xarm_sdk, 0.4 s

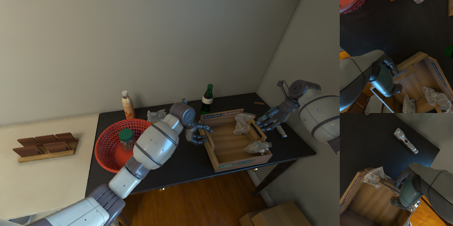R 791 -345 898, -28 70 -65, 25 -60 -76, 36, tips 21 30 153, 30 86 154, 6 86 154. L 681 -68 875, 33 -84 -43, 16 -40 90, 36, tips 22 -29 153, 30 -86 154, 6 -86 154. Base. Head 12 44. Camera 140 17 1528, 70 15 -69, 21 -98 0
right.set_servo_cartesian([790.6, -345.2, 897.6, -130.6, -0.2, 22.0])
right.set_gripper_position(256)
right.move_thumb(21.1, 30.1, 152.9)
right.move_index(29.9, 86.3, 154.3)
right.move_middle(5.9, 86.3, 154.3)
left.set_servo_cartesian([680.8, -67.8, 874.5, 115.7, 0.3, 21.7])
left.set_gripper_position(259)
left.move_thumb(21.5, -29.3, 152.8)
left.move_index(30.3, -86.0, 154.2)
left.move_middle(5.6, -86.0, 154.2)
base.move(0.0, 0.0, 0.0)
head.move(12.1, 44.0)

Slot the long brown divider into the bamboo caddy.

right.set_servo_cartesian([780.5, -334.7, 886.6, -130.5, -0.3, 22.0])
right.move_thumb(21.2, 30.6, 153.0)
right.move_index(29.9, 85.5, 154.2)
right.move_middle(5.9, 85.5, 154.2)
left.set_servo_cartesian([680.8, -82.1, 868.1, 115.8, 0.2, 21.9])
left.set_gripper_position(256)
left.move_thumb(21.4, -29.9, 152.8)
left.move_index(30.2, -86.4, 154.5)
left.move_middle(5.6, -85.6, 154.2)
base.move(0.1, -0.1, 0.0)
head.move(11.9, 44.0)
